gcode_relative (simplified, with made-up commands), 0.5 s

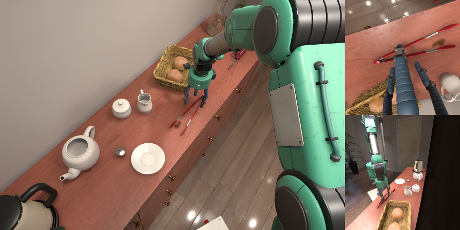R 739 -232 54, 0 0 -100, -80 60 0, 73. Camera 210 218 930, 47 -30 -83, -46 -89 6

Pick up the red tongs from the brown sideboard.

G91 G1 X-0.8 Y0.5 Z-32.7
